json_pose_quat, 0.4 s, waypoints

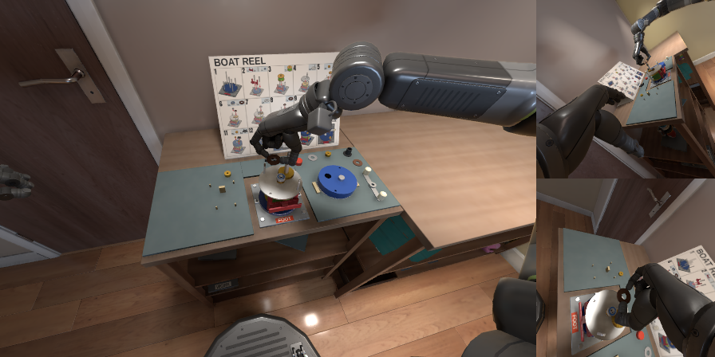R 460 -112 157, -2 3 -100, 62 78 1, 16, tips 17 25 107, 17 66 109, 6 45 63, -10 43 56, -22 42 51. L 389 345 185, 21 -45 -86, -37 78 -50, 96, tips 15 12 123, 21 -106 124, 4 -106 125, -13 -107 122, -28 -104 102. Base. Head -13 40. Camera 156 -18 460, 63 -17 -76, -22 -97 4
{"right": {"position": [0.460, -0.112, 0.157], "rotation": [0.015, -0.329, -0.944, -0.010], "gripper": 0.016, "thumb": [0.017, 0.025, 0.107], "index": [0.017, 0.066, 0.109], "middle": [0.006, 0.045, 0.063], "ring": [-0.010, 0.043, 0.056], "little": [-0.022, 0.042, 0.051]}, "left": {"position": [0.389, 0.345, 0.185], "rotation": [0.056, -0.210, 0.943, -0.254], "gripper": 0.096, "thumb": [0.015, 0.012, 0.123], "index": [0.021, -0.106, 0.124], "middle": [0.004, -0.106, 0.125], "ring": [-0.013, -0.107, 0.122], "little": [-0.028, -0.104, 0.102]}, "base": [0.000, 0.000, 0.000], "head": [-0.227, 0.697]}

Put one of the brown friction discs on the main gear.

{"right": {"position": [0.475, -0.153, 0.166], "rotation": [0.015, -0.381, -0.924, -0.009], "gripper": 0.000, "thumb": [0.017, 0.031, 0.104], "index": [0.018, 0.058, 0.105], "little": [-0.021, 0.041, 0.051]}, "left": {"position": [0.388, 0.345, 0.186], "rotation": [0.057, -0.209, 0.943, -0.253]}, "head": [-0.230, 0.697]}
